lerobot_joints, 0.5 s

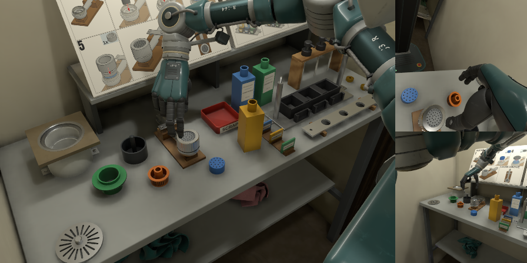R joints 108 35 -125 67 -28 84 73, 560 -157 162, -2 2 -100, -55 83 2, 79, tips 15 0 124, 24 94 126, 6 94 125, -10 40 66, -21 39 60. Torso joints 707. Camera 84 276 680, 53 -54 -66, -73 -68 -3
{"j1.pos": 107.8, "j2.pos": 34.8, "j3.pos": -124.8, "j4.pos": 66.6, "j5.pos": -28.5, "j6.pos": 83.6, "j7.pos": 73.3, "grip.pos": 82, "thumb_x.pos": 14.9, "thumb_y.pos": -0.2, "thumb_z.pos": 124.1, "index_x.pos": 23.9, "index_y.pos": 93.8, "index_z.pos": 125.6, "middle_x.pos": 6.1, "middle_y.pos": 93.8, "middle_z.pos": 125.3, "ring_x.pos": -9.7, "ring_y.pos": 40.2, "ring_z.pos": 66.3, "little_x.pos": -21.4, "little_y.pos": 39.4, "little_z.pos": 59.8, "t1.pos": 707.4}

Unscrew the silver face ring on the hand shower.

{"j1.pos": 102.9, "j2.pos": 42.8, "j3.pos": -124.8, "j4.pos": 70.9, "j5.pos": -30.2, "j6.pos": 62.9, "j7.pos": 91.2, "grip.pos": 82, "thumb_x.pos": 15.1, "thumb_y.pos": 0.0, "thumb_z.pos": 124.5, "index_x.pos": 23.9, "index_y.pos": 93.8, "index_z.pos": 125.5, "middle_x.pos": 6.1, "middle_y.pos": 94.0, "middle_z.pos": 125.3, "ring_x.pos": -9.8, "ring_y.pos": 40.2, "ring_z.pos": 66.6, "little_x.pos": -21.5, "little_y.pos": 39.6, "little_z.pos": 59.9, "t1.pos": 707.0}
